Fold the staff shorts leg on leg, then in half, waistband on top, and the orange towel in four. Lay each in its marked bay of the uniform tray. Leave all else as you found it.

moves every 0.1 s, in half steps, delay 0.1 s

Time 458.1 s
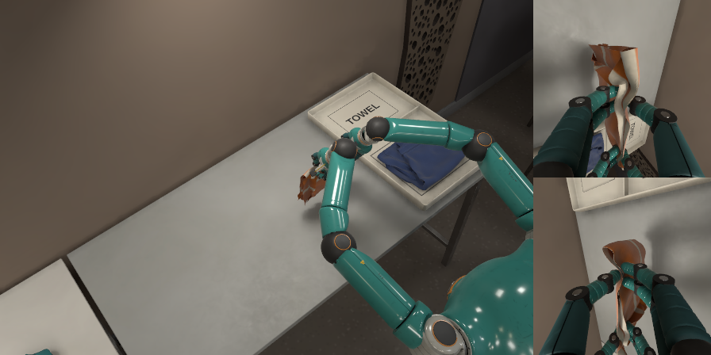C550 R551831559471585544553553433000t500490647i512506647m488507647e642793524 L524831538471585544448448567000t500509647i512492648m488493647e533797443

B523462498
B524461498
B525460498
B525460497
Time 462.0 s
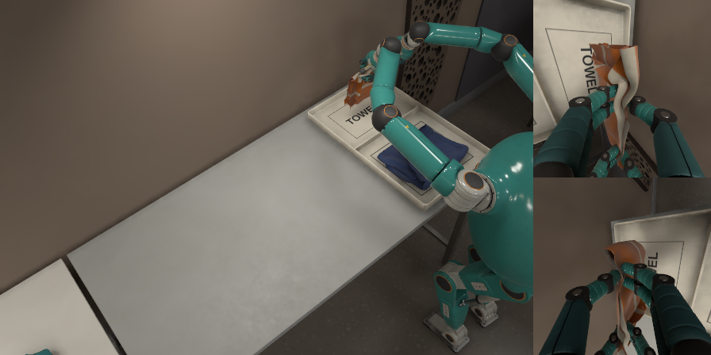C550 R601831671472585545550553431000t500490647i512506647m488507647e690793630 L574831652472585545450448569000t500509647i512492648m488493647e578797554

R489504509501502502500 L486504512504504505500
R482508513 L479508519507506505500
R479512516501504504500 L474510522508506506500
R479512516501504504500 L473514524509506508500
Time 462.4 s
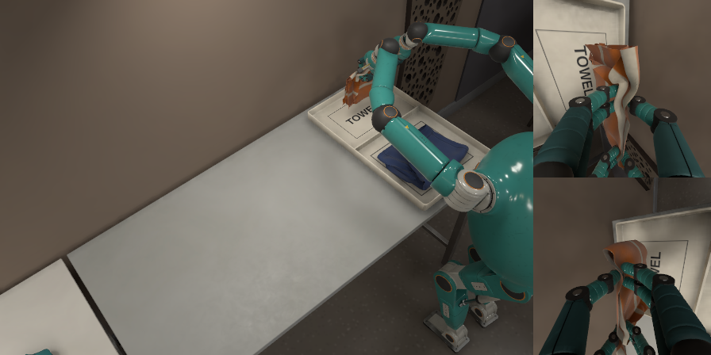C550 R598832673472584546548554431000t500490647i512506647m488507647e686795628 L569832655471582549455443569000t500509647i512492648m488493647e577799554

R481512514501502504500 L476514524509508508500
R481514514501502504500 L474516522509508508500
R481516512501504504500 L474516522509508508500
R481516512503504503500 L474518522509508508500
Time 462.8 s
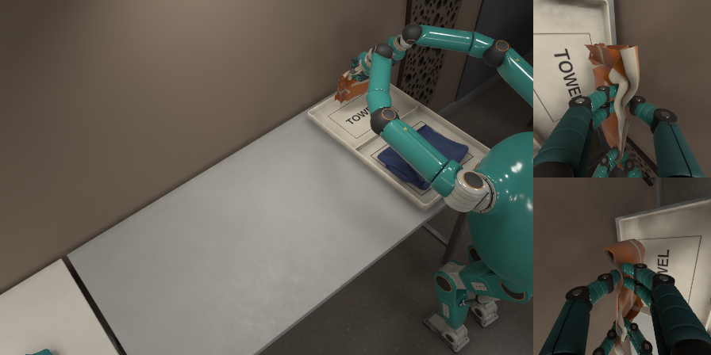C550 R594835676470583547545555430000t500490647i512506647m488507647e681798627 L565835660470578555462437567000t500509647i512492648m488493647e576803554

R481518512503504503500 L474518522511508506500
R481518512503504503500 L477520523511510506500
R481518509501504502500 L477522520511510506500
R483520507503504500500 L479522519512510505500
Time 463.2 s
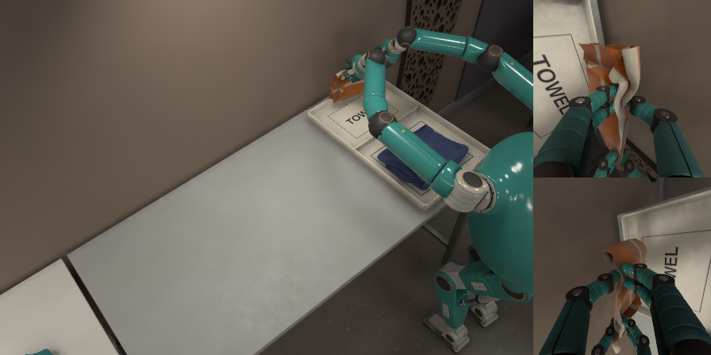C550 R590839679470582549542557430000t500491647i512506647m488507647e676801624 L559839665470572563469430565000t500509647i512493648m488493647e575807554

R484522506503504500500 L478524517511510504500
R486522505501504502500 L480522517510508505500
R488518505501504502500 L485520513508506503500
R493512504 L489514509507506502500
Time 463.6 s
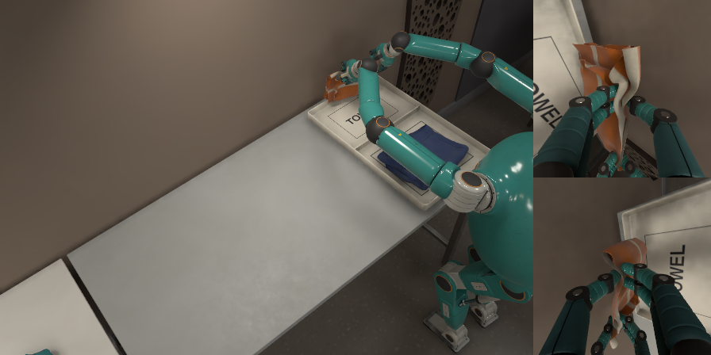C550 R587844680471581551540558429000t500491647i512506647m488507647e671805620 L555844669472566570476425561000t500509647i512493648m488493647e574812554

R493510501503502500500 L492510507504504502500
L495506504m500515493
hold
hold
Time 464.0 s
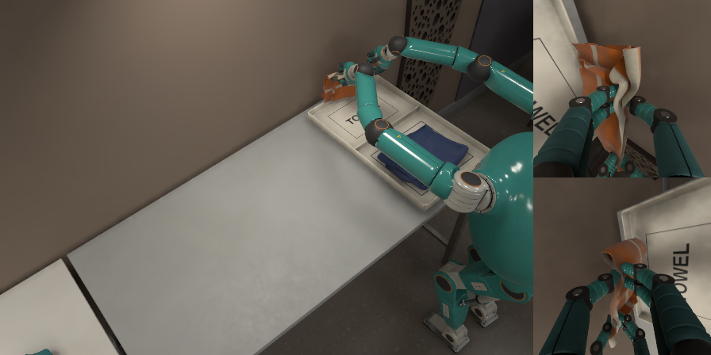C550 R586845680472581552539559429000t500491647i512506647m488506647e670806619 L553846671473564572478423560000t500509647i512493648m488493647e574814554

hold
hold
hold
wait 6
R502504499498500501500 L502504496
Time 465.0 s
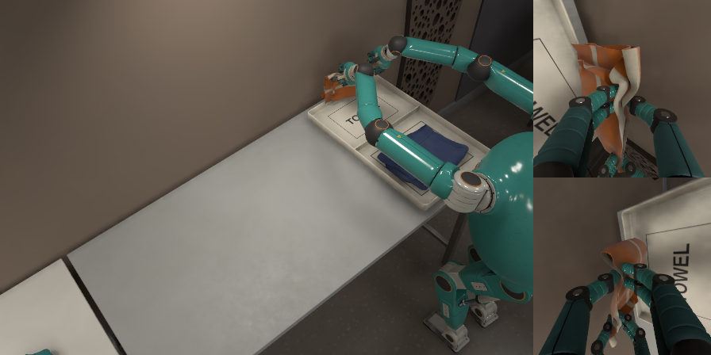C550 R586845680472581552539559429000t500491647i512506647m488506647e670806619 L553846671473564572478423560000t500509647i512493648m488493647e574814554

R505508496497498500500 L505510493500498500500
R506514495 L508516491499496498500
R508516493497498500500 L508518488496494498500
R509516495497498500500 L509520486496494498500
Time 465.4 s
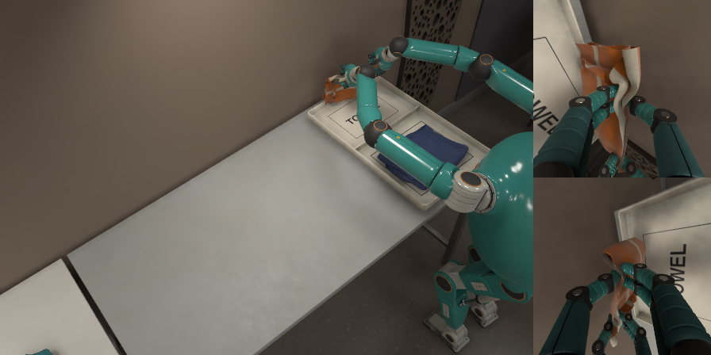C550 R587848679471582550540558429000t500491647i512506647m488506647e673806622 L555849669472565571476424560000t500509647i512493648m488493647e572814553

R507516496 L511520488496496498500
R507516496499498498500 L511520488496496498500
R508516493 L511518488495496497500
R509516492497498500500 L509516486495496497500
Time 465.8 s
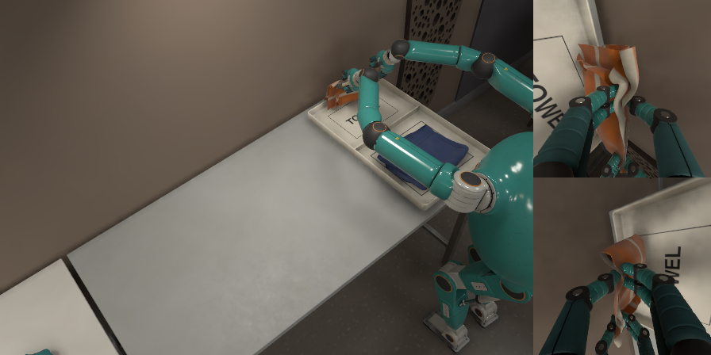C550 R589852678471582549541557429000t500491647i512506647m488506647e676807625 L557854665471568567472427562000t500509647i512493648m488493647e571815552

R511516491497498500500 L511514485495496497500
R509516489499496498500e515494511 L512514484493494498500
R509514489e516492510 L511514482493494498500
R509512489497498500500e512500511 L511512482495496497500
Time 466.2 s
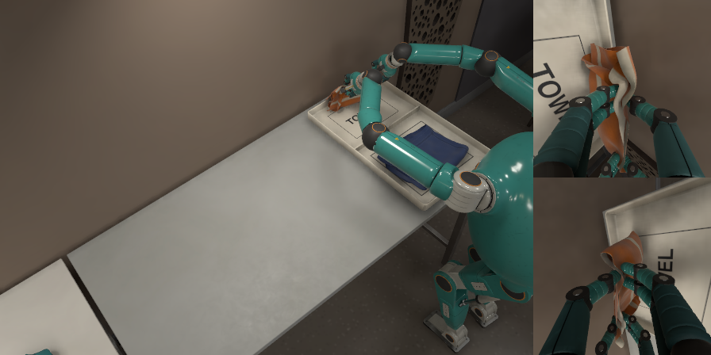C550 R590855676471583548543556429000t500491647i512506647m488506647e679807627 L559856662469571563469430564000t500509647i512493648m488493647e571815551

R509516489 L511514482495496497500
R508516491499498498500 L512514484495496497500
R509516489499498498500 L512516484495496497500
R509516489499498498500 L511516485495496497500
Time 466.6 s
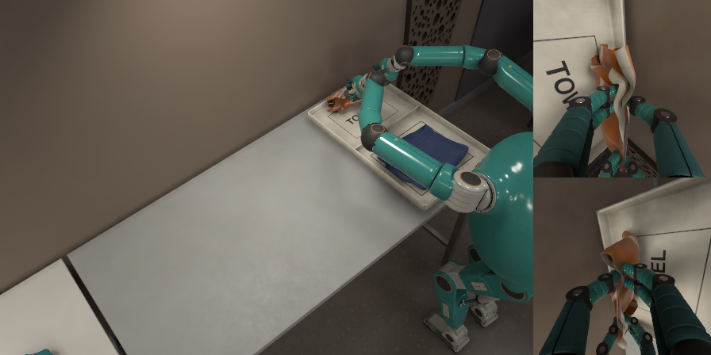C550 R592858673471584546544555429000t500491647i512506647m488506647e682808629 L562860658469574560465433566000t500509647i512493648m488493647e569815550

R509516489497498500500 L511516485495496497500
R508518488496498498500 L510516484493496498500
R508516488 L510516484495496497500
R508516491499498498500 L511516485495496497500
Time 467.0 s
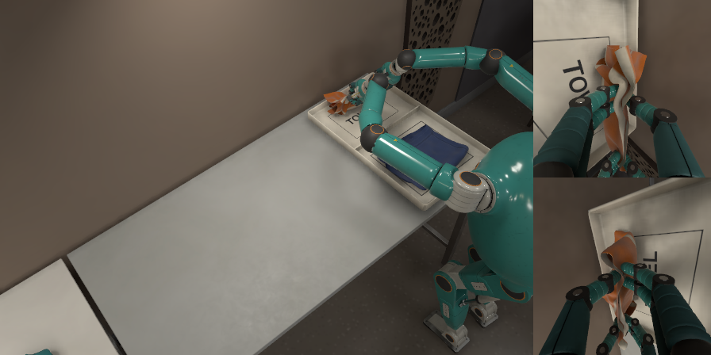C550 R594862671471585544546553428000t500491646i512506647m488506647e684809631 L564863655469577556462436567000t500509647i512493648m488493647e569815549

R508518491499498498500 L511516485495496497500
R509520489 L511516485495496497500
R509518489499498498500 L508516485495496497500
R508516491 L509514486496498498500
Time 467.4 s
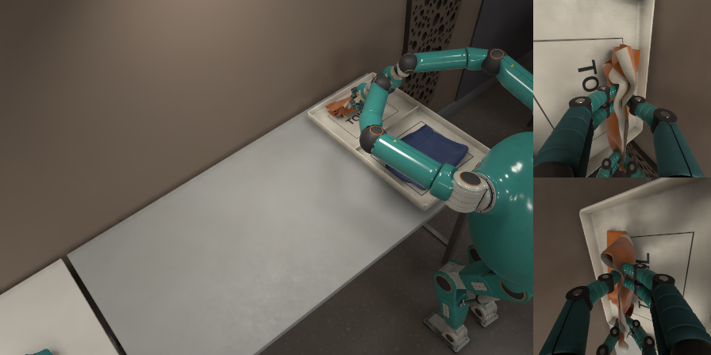C550 R596866668471585543547552429000t500491646i512506647m488507647e686810632 L566867652469580552459440568000t500509647i512493648m488493647e568816549

R506514492 L508512491496498498500
R503512495497500500500 L505510493
R503508497 L505508496
L502504496499500498500
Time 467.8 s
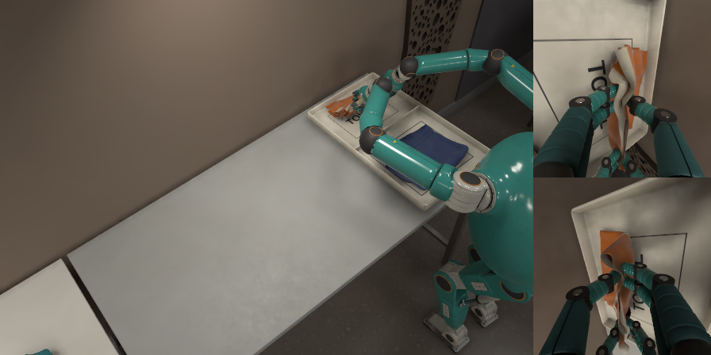C550 R597868667471586542547551428000t500491646i512506647m488506647e687811633 L568869650469581550457441569000t500509647i512493648m488493647e568817548

hold
hold
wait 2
R502504496 L503504497500498500500
R503510492502498499500 L503510492499498498500
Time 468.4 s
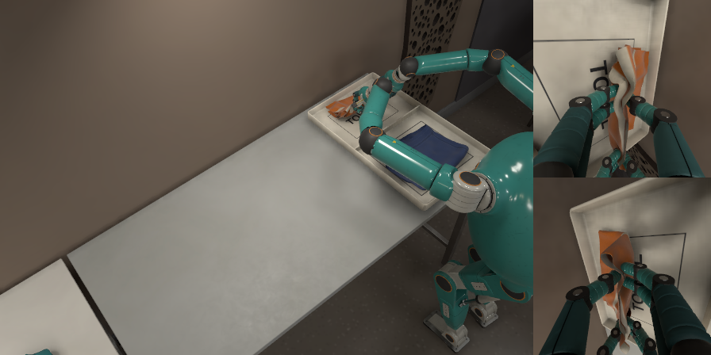C550 R597869667471586542547551428000t500491646i512506647m488506647e687811633 L568869650469581549457442569000t500509647i512493648m488493647e568817548

R505516490 L507514486496498498500
R504518489499500498500 L507516483496496498500
R505518488 L507518483496496498500e497498497
R504520486499498498500 L507518483495496497500
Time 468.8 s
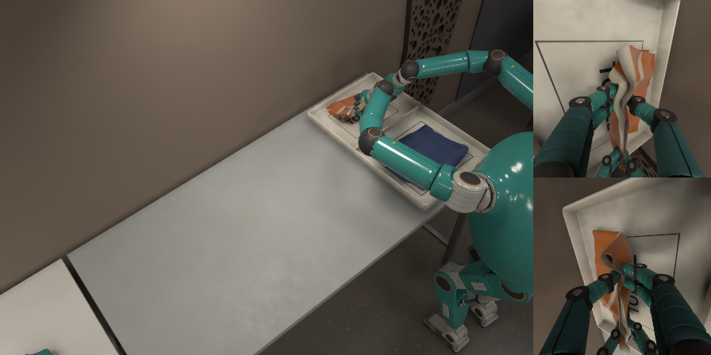C550 R598872664472586542548550429000t500491646i512506647m488507647e688812634 L569873646469583546455444570000t500509647i512493648m488493647e567817548

R505520488499498498500 L507516483495496497500
R504520486497498497500 L505518482495498497500
R504518486 L504518483495498497500
R504520486496500498500e500502500 L504518483493498495500
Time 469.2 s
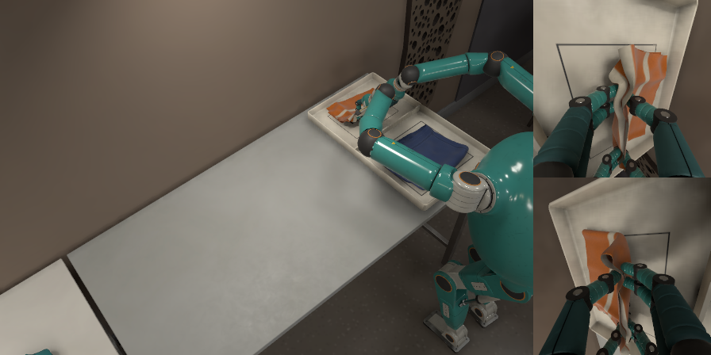C550 R599877661472587540550549429000t500491646i512506647m488507647e688814634 L571877643470586542452448571000t500509647i512493648m488493647e567818547

R505520488495500497500 L505518485493498495500
R505518485495498497500 L505516485493498495500
R505516485 L505512485493498495500
R505514488497500497500 L504510486
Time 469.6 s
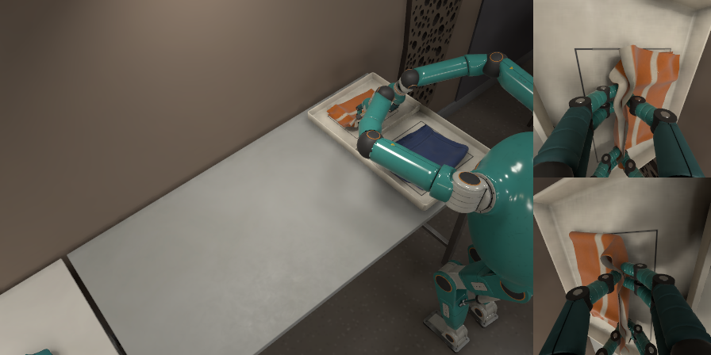C550 R600881658474589537552546428000t500491646i512506647m488507647e688815634 L572880639473589538449454572000t500509647i512493648m488493647e566819546

R503510492497500497500 L504508489497500497500
R502508493497500497500 L502506493497500497500
hold
hold
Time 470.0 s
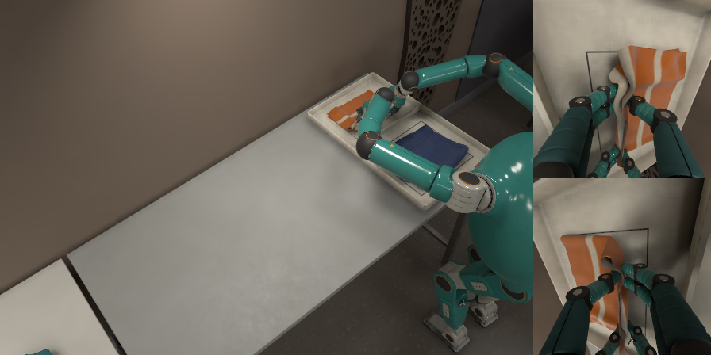C550 R600882657475590536552543427000t500491646i512506647m488507647e688816634 L573882638474590536448456573000t500509647i512493648m488493647e566820546

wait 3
R502500499 L502502496497500500500t500478489
R503502497497500500500t500515492i500489494m500489494 L503502495496500498500t500483492i500513494m500511495
R503502497496500498500t500503497i500500498m500499498 L503502495495500497500t500496496i500502497m500501498
R503502497496500498500t500499499i500503499m500502499 L503504495495500497500t500500498i500500498m500499499
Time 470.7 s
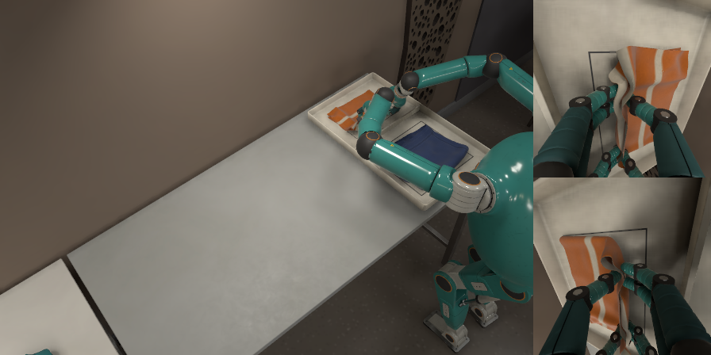C550 R601883656476591535553542426000t500491646i512506647m488507647e688816634 L573882637475591534448458574000t500509647i512493648m488493647e566820546

R503502495496500498500t500491500i500510500m500510500 L503504495496500495500t500509498i500491498m500491499
R503502495495500497500t500495500i500506500m500506500 L503502495496500495500t500504499i500496500m500496500
R503502495493500495500t500490500i500511500m500511500 L503500495493500495500t500511499i500489500m500489500
R505500493491500492500t500497500i500504500m500504500 L505500493489500494500t500504500i500495500m500496500
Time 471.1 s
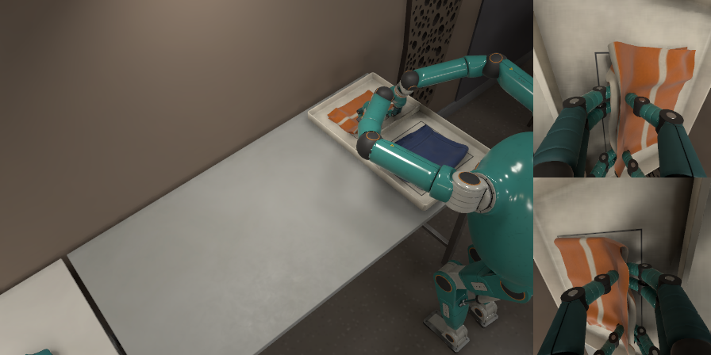C550 R601883655478593531554538424013t500484646i512514647m488514647e688816634 L574883635479593530446463576012t500515645i512487647m488486647e566820546

R506500492489500491500t500493500i500507500m500507500 L505500493488500492500t500507500i500492500m500492500
R505498493488500492500t500497500i500504500m500504500 L505500493488500492500m500496500
R505500493488500492500t500494500i500506500m500506500 L506500492488498492500t500506500i500494500m500493500
R505500493488500492500t500497500i500503500m500503500 L506498492489500494500m500496500
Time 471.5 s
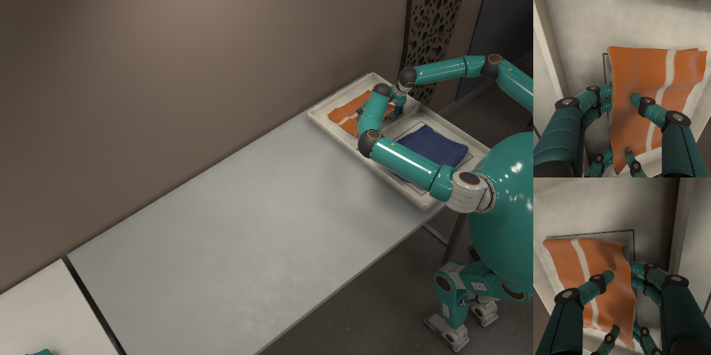C550 R603883654483596523555529422024t500479646i512520647m488520647e686817633 L575883634484596523445472578025t500521645i512480646m488480647e568820548

R505496493491500492500t500494500i500506500m500506500 L503496495491500492500t500505500i500495500m500494500
R503494495491500492500t500497500i500504500m500503500 L502494496489500491500t500504500i500496500
R503492495488500492500t500494500i500506500m500506500 L505492496488500492500t500505500i500495500m500495500
R503492495488500492500t500497500i500503500m500503500 L505492496489500494500i500496500m500496500
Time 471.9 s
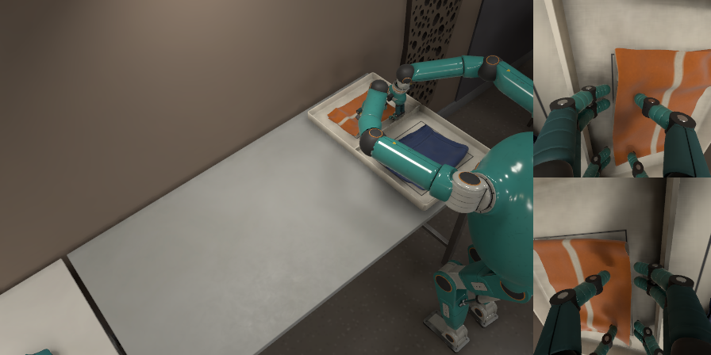C550 R604882652489598515557519420034t500474646i512525647m488525647e683817631 L576882632490598515443482580035t500527645i512475646m488474647e570820551

R505492496491500492500t500495500i500505500m500505500 L503492495489500494500t500505500i500495500m500495500
R503490495492500494500 L503492495491500492500i500496500
R503486495t500497500m500504500 L503486495497500497500
R503480497503500500500t500498500i500502500 L502480496503500503500t500502500i500498500m500498500
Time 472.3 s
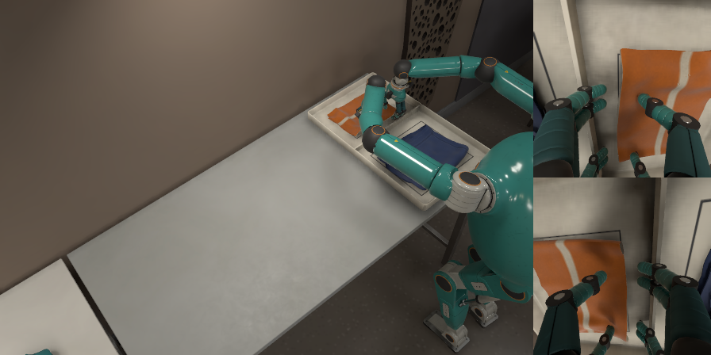C550 R605880650494599508557510419044t500469646i512530647m488530647e681817630 L577880631495600508442491581045t500532645i512470647m488469647e571819552

R503476497505500503500t500498500 L500476497504500505500
R502476496507500505500i500502500e517476507 L503476497505500503500i500499500
R503478497507500505500m500501500 L503476497507500505500i500499500
R503476497505500503500t500499500 L502476499507500505500t500501500i500499500m500499500
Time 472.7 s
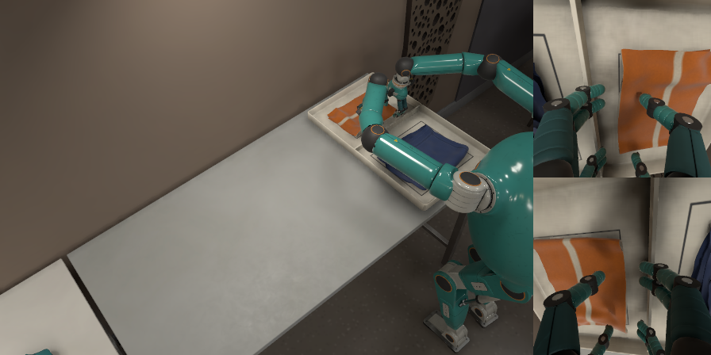C550 R605875650491599512557515419047t500467646i512532647m488532647e684812632 L578875630492599511443486581048t500533645i512468647m488468647e569816550

R503478497504500505500i500501500m500501500 L502478499505500503500i500499500
R502478499504500505500 L502478499505500503500i500499500
R500486497504500502500 L502486499
hold
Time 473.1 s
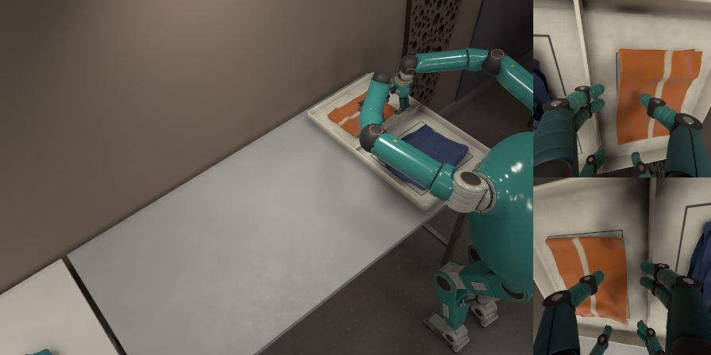C550 R606871649488598516557520420049t500466646i512533647m488532647e686810632 L578870630489598516443481580049t500534645i512468646m488468647e568814548

hold
hold
R504482499501500502500t500496500i500504500m500504500 L502482496501500502500t500504500i500496500m500496500
R507462496 L502462490503500503500m500495500
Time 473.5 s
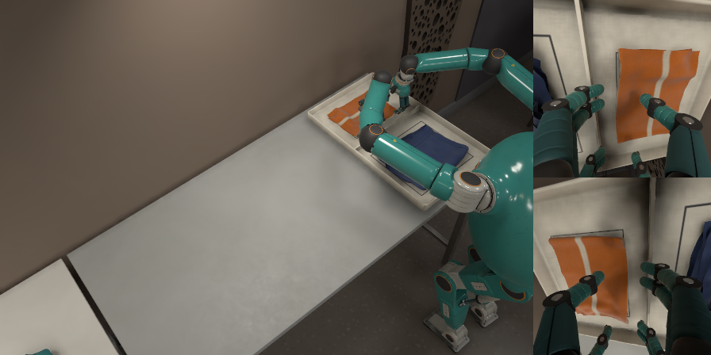C550 R606869649488598517557521420050t500466646i512533647m488533647e687809633 L578869630488598516443480580050t500534645i512467646m488467647e568813547

R516444494503500503500t500491500i500509500m500509500 L503446482504500502500t500509500i500491500m500491500
R523440490503500503500t500497500i500503500m500503500 L503440476504500502500t500504500i500496500m500496500
R530436489504502502500t500490500i500510500m500510500e535456506 L503434470505500503500t500510500i500490500m500490500
R536438487504502502500t500497500i500504500m500504500 L505438466504500505500t500503500i500496500m500496500
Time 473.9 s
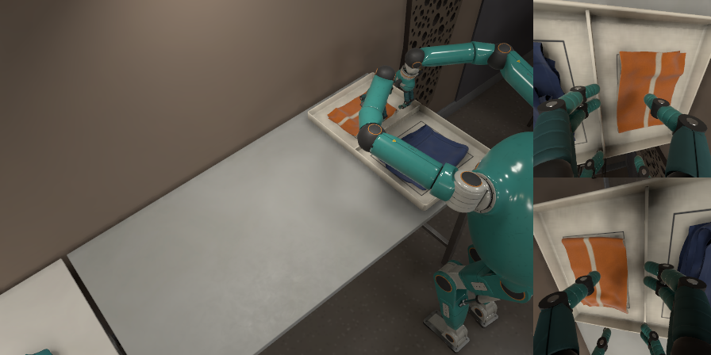C550 R610856647486597519556524420063t500459646i512540647m488539647e693801634 L579856625486597520444476579065t500541645i512460647m488460647e565806542

R541442486503500503500t500489500i500511500m500511500 L504444459503504503500t500511500i500489500m500489500
R548450485501500502500t500497500i500503500m500504500 L504450454501508502500t500503500i500497500m500497500
R555456486503500500500t500489500i500511500m500511500 L503454449503510500500t500511500i500489500m500490500
R559460485t500496500i500504500m500504500 L502460448501510502500t500503500i500497500m500497500e481474448
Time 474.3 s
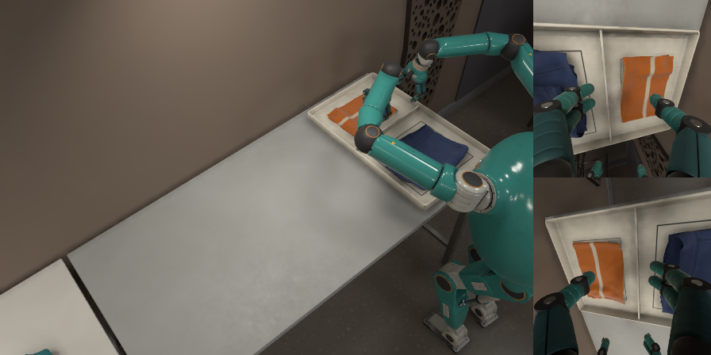C550 R619846645484596522555527421078t500452646i512547647m488547647e704795636 L580846616485596522448473581079t500549645i512453647m488452647e561801533

R561464484501500502500t500489500i500511500m500511500e559478507 L502464445501510502500t500510500i500489500m500489500
R563468484501500502500t500497500i500503500m500503500e562476504 L504466444501508502500t500502500i500498500m500497500
R563468484t500490500i500510500m500510500 L504468441501508502500t500510500i500490500m500490500
R565476483500500500500t500498499i500502499m500502499 L505474439500508500500t500502500i500498500m500498500
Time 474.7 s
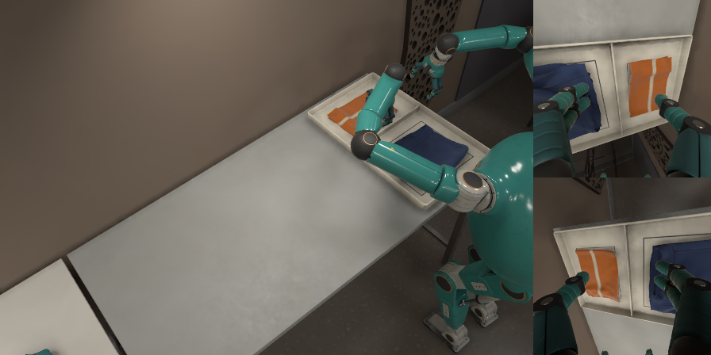C550 R634837641483596523555529422096t500443646i512556647m488556647e717790637 L580837602485596526454471584096t500557646i512444647m488444647e557796521

R565476480t500490499i500509499m500509499 L505474439500510500500t500510500i500491500m500491500
R565476480502500499500t500498499i500502499m500502499 L505476439500512500500t500502500i500498500m500498500
R567480479t500492500i500509500m500508500 L507480438500514500500t500509500i500491500m500492500
R564482478500500500500t500499500i500501500m500501500 L510482438499514498500t500502500i500498499m500498499
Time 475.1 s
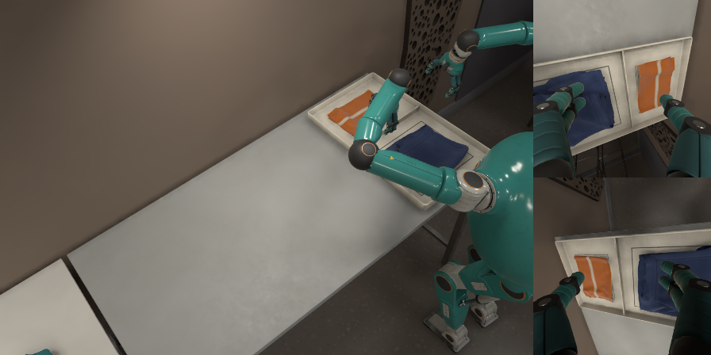C550 R647833637483595525555530422108t500437645i512562646m488562646e731788637 L582833591487595527461470587108t500563646i512438647m488438647e554794509

R557486479t500493500i500507500m500507500 L509486444499512498500t500507500i500493499m500493499
R549490483t500498500i500501500m500502500 L507490454500510500500t500502500i500498500m500497500
R538496485t500495500i500505500m500505500 L505494466500508500500t500505500i500495500m500495500
R526496490m500503500 L504496475499506498500i500497500m500497500
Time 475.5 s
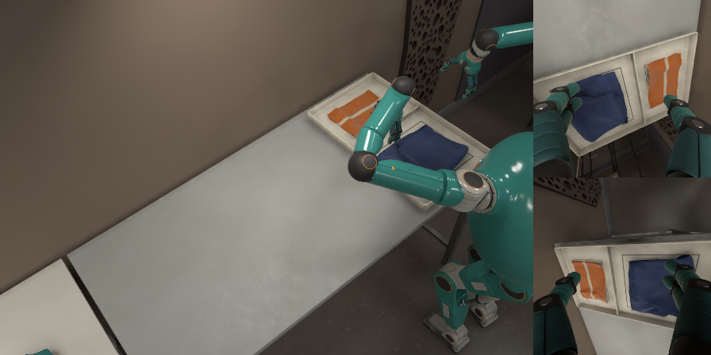C550 R659830633482595525555530422119t500431645i512568646m488568646e741788635 L583830579490595529469469590120t500569646i512432647m488432647e553793499

R513498497e513494494 L502498487t500502500
R504500499
hold
hold
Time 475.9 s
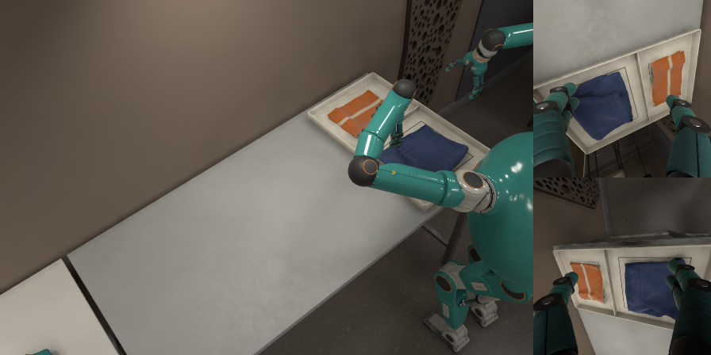C550 R661830632482595524555530422125t500428645i512570646m488571646e743787635 L584830577491595528470470591125t500572646i512429646m488429647e553794498

L500500500
hold
hold
hold
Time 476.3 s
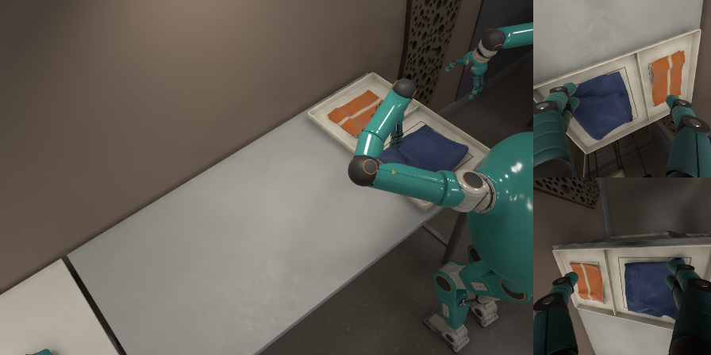C550 R661830632482595524555530422125t500428645i512570646m488571646e743787635 L584829577491595528470470591125t500572646i512429646m488429647e553793498

hold
hold
hold
hold
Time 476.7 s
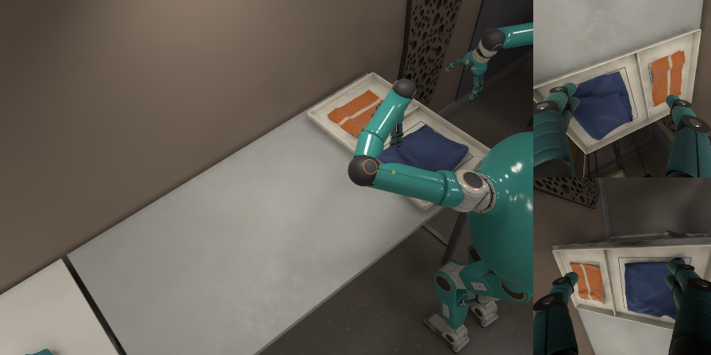C550 R661830632483595524555530422125t500428645i512570646m488571646e743787635 L584829577491596528470470591125t500572646i512429646m488429647e553793498

done
